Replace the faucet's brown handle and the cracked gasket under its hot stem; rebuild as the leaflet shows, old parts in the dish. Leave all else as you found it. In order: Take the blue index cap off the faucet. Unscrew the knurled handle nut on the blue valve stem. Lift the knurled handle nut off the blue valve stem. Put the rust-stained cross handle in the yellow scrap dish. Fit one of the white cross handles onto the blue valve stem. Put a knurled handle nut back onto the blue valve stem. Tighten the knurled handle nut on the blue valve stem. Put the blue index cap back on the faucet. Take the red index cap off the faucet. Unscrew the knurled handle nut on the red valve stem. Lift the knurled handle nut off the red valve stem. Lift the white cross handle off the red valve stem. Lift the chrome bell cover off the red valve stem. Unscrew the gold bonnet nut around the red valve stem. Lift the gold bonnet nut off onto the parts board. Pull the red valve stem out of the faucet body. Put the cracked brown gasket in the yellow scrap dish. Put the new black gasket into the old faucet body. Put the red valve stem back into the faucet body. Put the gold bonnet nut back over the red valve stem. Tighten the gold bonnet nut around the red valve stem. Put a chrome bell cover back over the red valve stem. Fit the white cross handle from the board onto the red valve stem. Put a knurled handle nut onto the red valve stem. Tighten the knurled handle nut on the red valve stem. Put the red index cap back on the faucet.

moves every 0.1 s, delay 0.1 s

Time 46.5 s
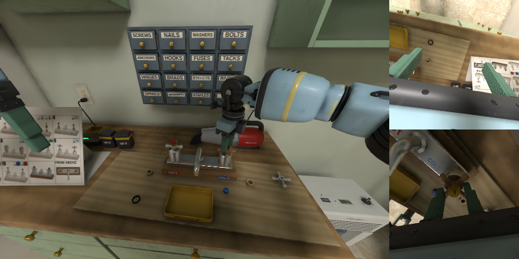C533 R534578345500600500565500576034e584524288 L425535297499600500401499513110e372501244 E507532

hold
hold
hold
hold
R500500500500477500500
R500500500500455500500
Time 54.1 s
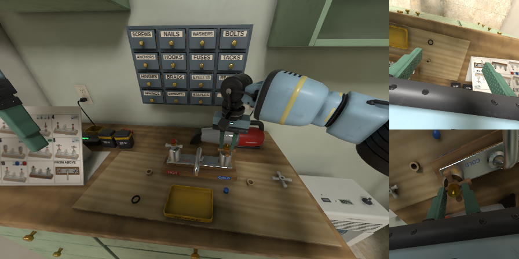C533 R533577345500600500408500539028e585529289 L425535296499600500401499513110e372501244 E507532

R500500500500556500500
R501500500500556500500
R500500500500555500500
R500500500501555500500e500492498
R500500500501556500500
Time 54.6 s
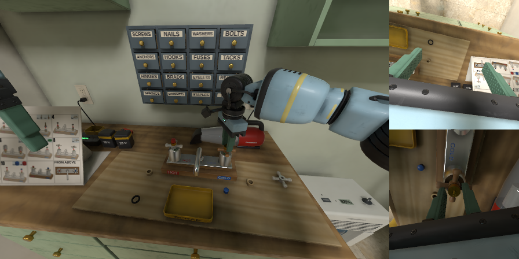C533 R533577345500600500487500599028e585527289 L425535296499600500401499513110e372501244 E507532

R500499500500556500500
R500501500500555500500
R500500500501555500500
R500500500500556500500e497490497
R500499500500556500500
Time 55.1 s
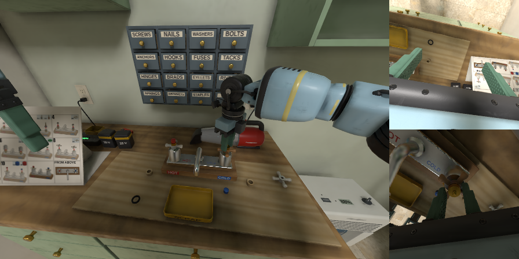C533 R533578345500600500579500561028e584523288 L425535296499600500401499513110e372501244 E507532

R500499500501555500500
R500500500501555500500
R501500501500556500500
R500500500500556501500
R500500500501556500500e496490497
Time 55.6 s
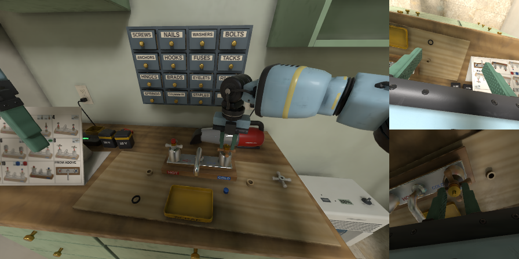C533 R534578345500600500592500462028e583519287 L425535297499600500401499513110e372501244 E507532

R500500500500555500500
R500500500500555500500
R500500500500552500500
R500500500500533500500
hold
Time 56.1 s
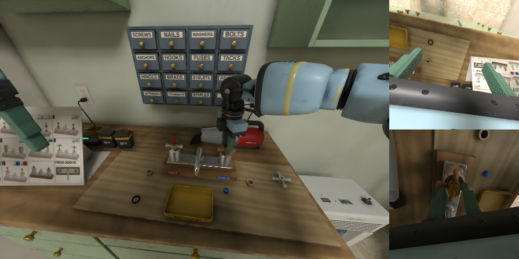C533 R533578345500600500520500402028e580515285 L425535297499600500401499513110e372501244 E507532

hold
hold
R500500500500477500471
R500500500500454500500e504505501
R501500500500445500500
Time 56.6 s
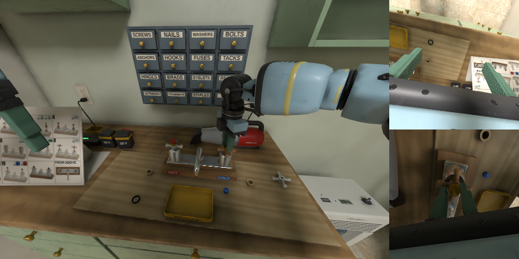C533 R533578345500600500538500408020e581515286 L425535297499600500401499513110e372501244 E507532

R500500500500444500500
R500500500500444500500
R500500500500444500500
R500500500500444500500
R500500500500444500500
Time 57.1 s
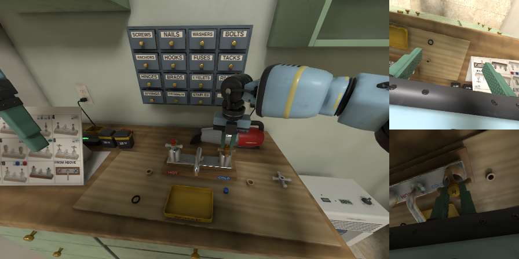C533 R533578345500600500599500487019e583520287 L425535296499600500401499513110e372501244 E507532

R500500500500444500500e502506502
R500500500500444499500
R500500500500445499500
R499500500499445500500
R499500500499444500500
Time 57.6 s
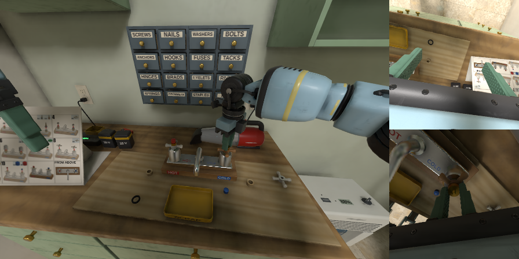C533 R534577345500600500561500579019e585524288 L425535296499600500401499513110e372501244 E507532

R499500500500444500500e501504501
R499500500500444500500
R499500500500444500500
R499500500499444500500
R499500500499445500500
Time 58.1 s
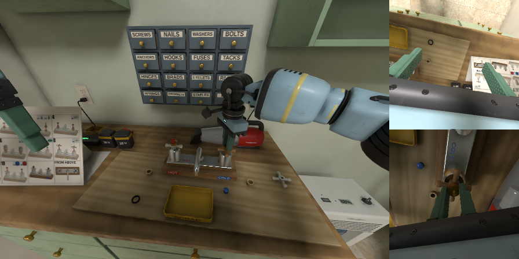C533 R534577345500600500472500596019e585527289 L425535296499600500401499513110e372501244 E507532

R499500500500445500500
R499500500500444500500e501502500
R499500500499444500500
R499500500500444500500
R499500500500444500500
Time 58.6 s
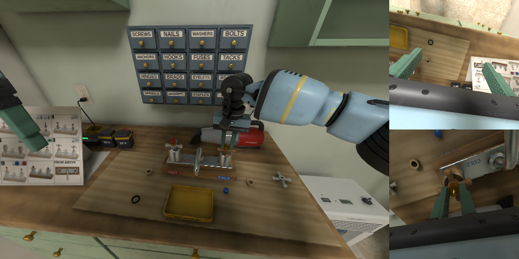C533 R534577345500600500401500515019e585529289 L425535296499600500401499513110e372501244 E507532

R499500499500452500514
R499500500500491500509
R500500500500532500500
R500500500500552500500e499494499
R500500500500556500500
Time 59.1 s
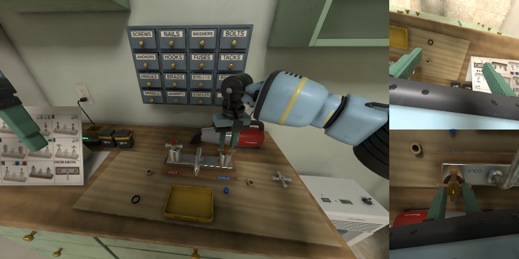C533 R533577345500600500400500498028e586531289 L425535296499600500401499513110e372501244 E507532

R500500500500556500500
R501500500500556500500
R501500500500555500500e499494499
R500500500500555500500
R499500500501556500500
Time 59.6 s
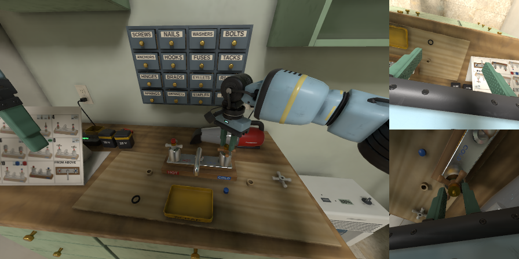C533 R534577345500600500448500585028e585528289 L425535296499600500401499513110e372501244 E507532

R500501500500556500500
R500499500500555500500e499492498
R500500500501556500500
R500500500501556500500
R500500500500556500500
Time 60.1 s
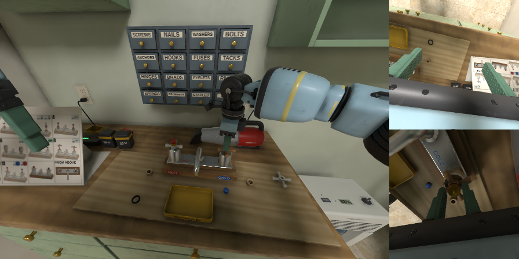C533 R533578345500600500548500588028e584525288 L425535297499600500401499513110e372501244 E507532

R500499500500555500500e498492497
R500500500501555500500
R500500500501555500500
R500499500500556500500
R501500500500556501500e496490498
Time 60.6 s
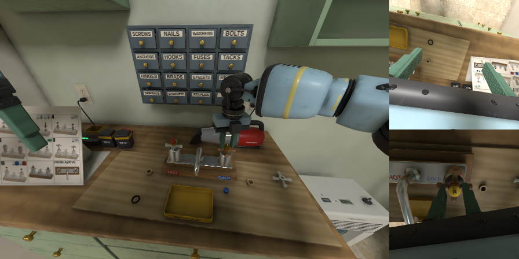C533 R533577345501600500599499514028e583521287 L425535296499600500401499513110e372501244 E507532

R501500501501556500500
R500499500501555500500
R500500500500556500500
R500500500500556500500
R500500500500552500500
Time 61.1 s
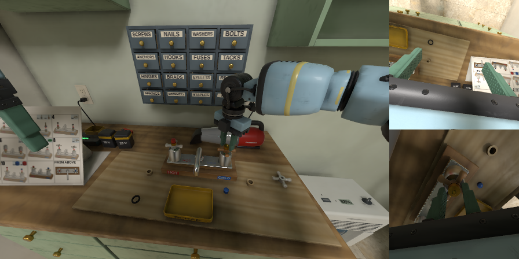C533 R533577345500600500553500415028e581516286 L425535296499600500401499513110e372501244 E507532

R500500500500532500500
R500500500500512500500
hold
hold
R500500500500476500471
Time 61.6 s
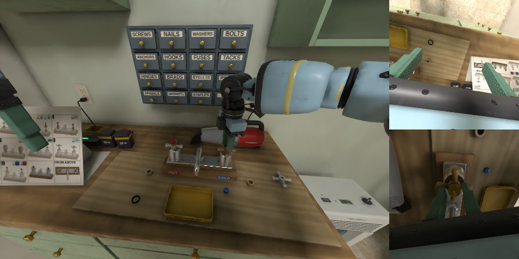C533 R533577345500600500516500401028e580514285 L425535296499600500401499513110e372501244 E507532

R500500500500453500500e504506502
R500500500500445500500
R500500500500445500500
R500500500500444500500
R500500500499444500500
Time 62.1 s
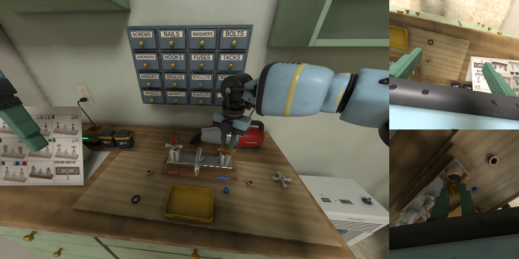C533 R533577345500600500579500439019e582518286 L425535296499600500401499513110e372501244 E507532

R500500500499445500500e502507502
R500500500500444500500
R500500500500444500500
R500500500500444500500
R499500500500444500500
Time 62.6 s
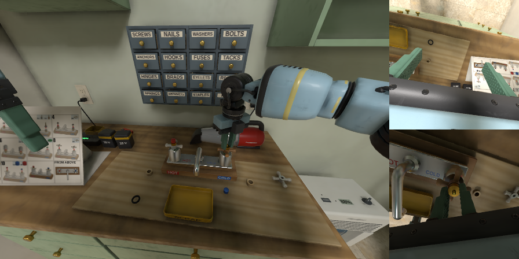C533 R534577345500600500588500548019e584522287 L425535296499600500401499513110e372501244 E507532

R499500500500444500500e501504501
R499500500500445500500
R499500500500444500500
R499500500499445500500
R499500500499444500500
